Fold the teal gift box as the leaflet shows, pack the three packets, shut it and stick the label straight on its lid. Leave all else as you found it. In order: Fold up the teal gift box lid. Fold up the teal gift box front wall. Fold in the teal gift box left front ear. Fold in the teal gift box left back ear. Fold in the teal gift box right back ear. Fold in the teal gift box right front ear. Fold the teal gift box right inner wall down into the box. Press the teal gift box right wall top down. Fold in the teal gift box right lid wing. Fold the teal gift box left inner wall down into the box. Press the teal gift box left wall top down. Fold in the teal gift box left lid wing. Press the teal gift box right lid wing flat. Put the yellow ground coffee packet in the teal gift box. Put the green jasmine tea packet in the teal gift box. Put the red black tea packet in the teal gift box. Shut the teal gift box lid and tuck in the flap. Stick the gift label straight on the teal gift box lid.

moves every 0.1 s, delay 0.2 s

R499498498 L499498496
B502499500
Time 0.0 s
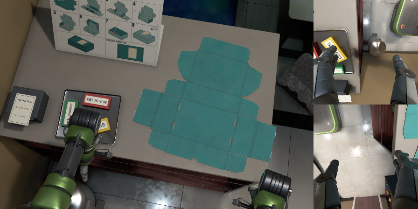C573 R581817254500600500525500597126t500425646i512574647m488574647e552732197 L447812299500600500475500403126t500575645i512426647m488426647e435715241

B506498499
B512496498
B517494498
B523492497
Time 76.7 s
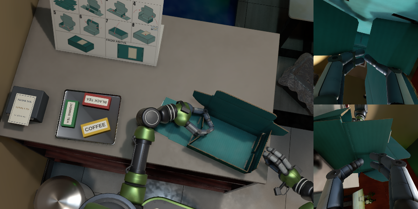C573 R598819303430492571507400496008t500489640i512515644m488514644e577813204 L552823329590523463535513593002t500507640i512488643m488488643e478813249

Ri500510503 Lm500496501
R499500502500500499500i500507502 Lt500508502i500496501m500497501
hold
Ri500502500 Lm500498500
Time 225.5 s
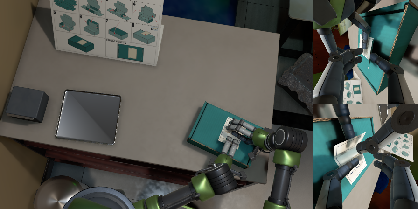C573 R571816324428555543457417535033t500475645i512526646m488526646e585780222 L566814310537554576476584452017t500519646i512485647m488485647e471781242

Rt500475502 L498495496t500491496
L498495495
Rt500475502 L498495496t500497499
Rt500475502 Lt500504502
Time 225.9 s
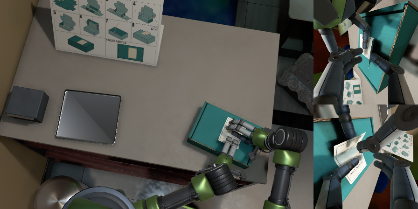C573 R571815324428555543457416535034t500475645i512526646m488526646e585780222 L566813310537554576476584452014t500516645i512485647m488485647e471781242

L500498499
Rt500475502 L500498499
L499497498t500502501
Rt500474502 L499497497
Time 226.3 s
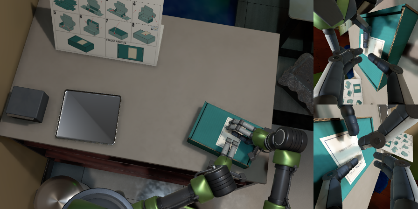C573 R571815324428555544457416534035t500474645i512526646m488526646e585780223 L565812309537554576476584452012t500514645i512485647m488485647e470781242

L499497498
hold
Rt500474502
L500500500
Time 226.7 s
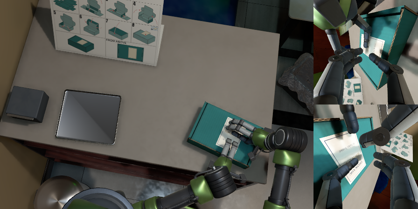C573 R571815324428554544457416534035t500474645i512526646m488526646e585780222 L565811308537554576476584452014t500516645i512485647m488485647e470781242

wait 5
L501500501
Rt500474501
hold
hold
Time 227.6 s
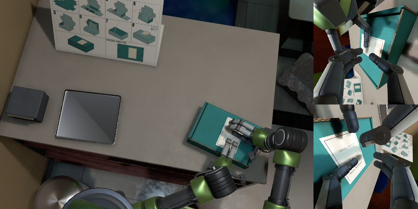C573 R571815324428554544457416534035t500473646i512526646m488526646e585780223 L565811308537554576476584452014t500516645i512485647m488485647e470781242

R500505498 L497501494
R500502498 L494502487
R500498498 L489503478502500499500
R501495499 L486503472504500498500
R503492503t500478501 L486507471506500497500
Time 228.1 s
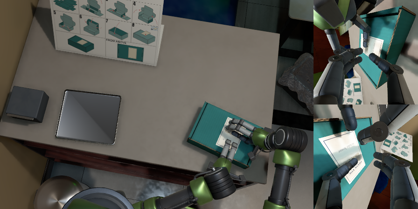C573 R570814324428554544457416534038t500471646i512526646m488526646e585780223 L564811306537554576476584452014t500516645i512485647m488485647e467781241

R506491508t500482500 L488512474506500497500
R509493515t500487500 L491520481506500497500
R511497520t500493500 L494527487506500497500
R510501520t500499500 L497533494506500497500
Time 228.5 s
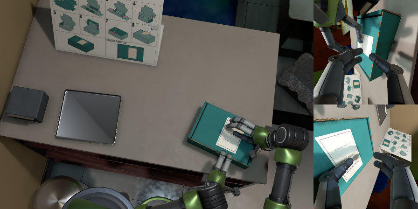C573 R571811326428555543458417535051t500458647i512526646m488526646e585780226 L559814297539548579479588457014t500516645i512485647m488485647e457779240

R508505517t500504500 L499536498506500497500
R505508510t500507500 L501534502506500497500
R503510504t500508500 L502528505
R501509501t500507499 L504518507503501498500
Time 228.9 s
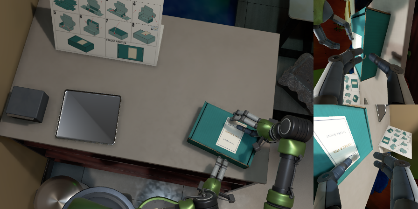C573 R574811331428555543458417535050t500458647i512526646m488526646e587778231 L559823295540541582482591463014t500516645i512485647m488485647e455779241

R500509500t500506499 L504510508
R499507500t500504499 L503504507
R499506499t500502500 L503501505500500500500
R497504496 L502500503
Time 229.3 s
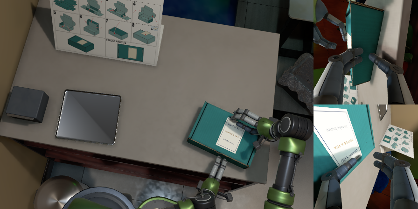C573 R575814333428555543458417535037t500472645i512526646m488526646e587778232 L560831297541537584484593467014t500516645i512485647m488485647e456779241

R496503493
R493502488t500497501
R492502484t500496501
R490501480t500495501
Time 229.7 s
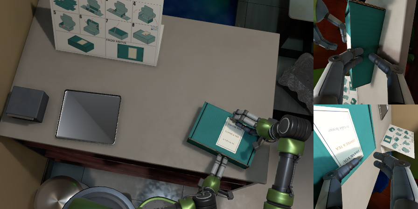C573 R575815332428555543458417535033t500476645i512526646m488526646e587778231 L560831298541537584484593467013t500516645i512486646m488485646e457779241

R489502477t500494501
R488501476 Li500499500
R488502475t500493501 Lm500499501
R487502475
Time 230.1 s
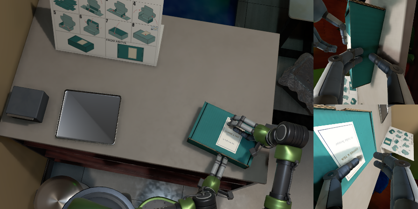C573 R571816325428555543457417535033t500476645i512526646m488526646e585780223 L560831298541537584484593467013t500516645i512486646m488485646e457779241

R487502475t500493502 Li500499501
R488502475t500493502
R489502477t500492502
R491502480
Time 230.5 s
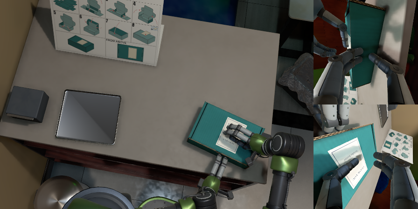C573 R567816318428555543457417535034t500475645i512526646m488526646e583781215 L560831298541537584484593467013t500516645i512485646m488486646e457779241

R492501484 Li500499500
R495499490t500492501
R497496495 L499500500m500498501
R500491498 L497499496
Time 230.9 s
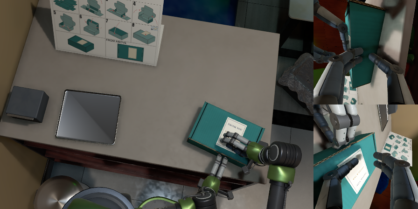C573 R565816312428555544457417535035t500474646i512526646m488526646e582781210 L560831298541537584484593467013t500516645i512485647m488486647e457779241

R503485498 L494497491t500504500i500496500m500494501
R510476497t500498500 L490495485t500513500i500488500m500486500
R517469493t500504499 L485492481i500488500m500488499
R526465489t500506499 L478486483
